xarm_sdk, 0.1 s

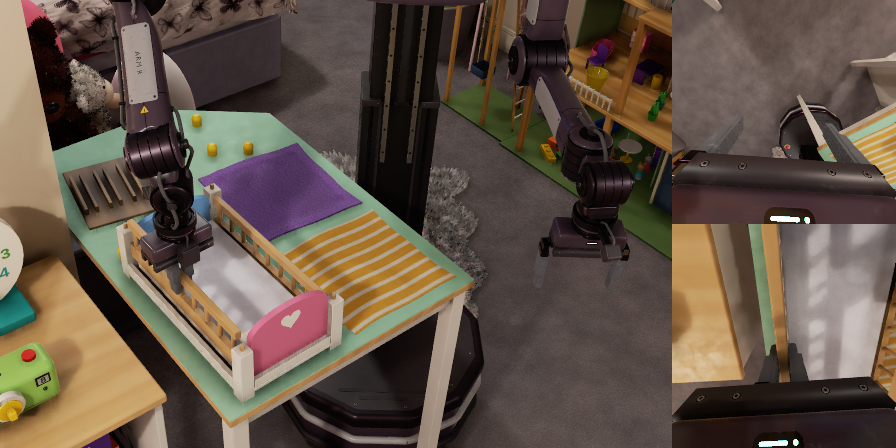R 430 -397 856, 0 0 -100, -64 77 0, 12. L 450 264 909, 0 -1 -100, 0 -100 1, 110. Base. Camera 1531 -169 1964, -75 2 -66, 0 100 4
right.set_servo_cartesian([430.4, -396.6, 856.0, 179.9, -0.1, -140.4])
right.set_gripper_position(89)
left.set_servo_cartesian([449.8, 263.8, 908.8, 179.5, 0.1, -0.1])
left.set_gripper_position(850)
base.move(0.0, 0.0, 0.0)

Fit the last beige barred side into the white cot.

right.set_servo_cartesian([430.2, -397.0, 833.8, 180.1, 0.0, -140.4])
right.set_gripper_position(0)
left.set_servo_cartesian([449.9, 263.9, 908.8, 179.5, 0.1, -0.1])
